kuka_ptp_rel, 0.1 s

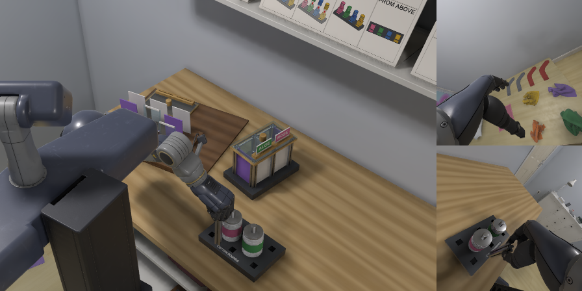R joints 61 54 85 134 -56 -82 -15, -152 -395 159, 0 0 -100, -99 -15 0, 3, tips 16 34 124, 16 59 125, 7 45 63, -10 42 56, -22 42 51. L joints -58 79 38 77 -59 -98 0, 544 -43 337, 0 0 -100, -100 0 0, 96, tips 15 12 123, 21 -106 124, 4 -106 125, -13 -107 122, -28 -104 102. Torso joints 577. Base. Camera -668 465 1292, 39 -64 -66, -85 -53 1

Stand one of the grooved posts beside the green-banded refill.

R: PTP_REL {A1 5.61, A2 1.20, A3 -1.61, A4 -3.94, A5 -2.10, A6 1.47, A7 2.46}
R: GRIP(0.4)
L: PTP_REL {A1 0.07, A2 0.12, A3 -0.02, A4 -0.12, A5 -0.02, A6 -0.03, A7 0.00}
